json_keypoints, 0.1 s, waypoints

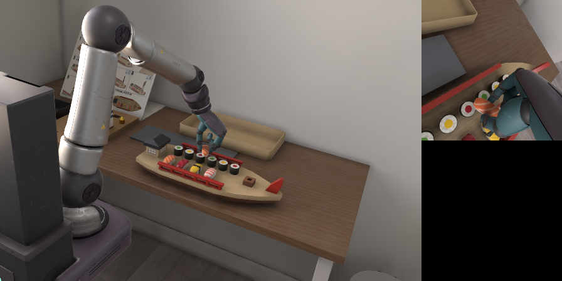R 497 -111 109, -10 19 -98, 46 -86 -21, 9, tips 15 29 124, 15 63 125, 7 44 69, -10 41 61, -21 40 55. Base. Camera -534 -589 721, 81 37 -46, 46 -88 10
{"arm": {"points": [508.6, -133.3, 226.0, 490.0, -98.4, 111.7, 503.4, -123.5, 105.6], "thumb": [14.9, 29.0, 124.4], "index": [15.3, 62.7, 125.4], "middle": [6.7, 43.6, 68.9], "ring": [-10.0, 40.8, 60.7], "little": [-21.5, 40.2, 54.8]}, "base": [0.0, 0.0, 0.000]}

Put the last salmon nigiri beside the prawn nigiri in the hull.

{"arm": {"points": [488.8, -163.8, 226.4, 477.3, -131.6, 110.9, 483.8, -150.1, 106.8], "thumb": [15.2, 34.5, 123.5], "index": [15.4, 57.9, 124.8], "middle": [6.5, 43.6, 69.2], "ring": [-10.2, 40.4, 61.1], "little": [-21.1, 40.2, 54.6]}, "base": [0.1, -0.1, 0.000]}
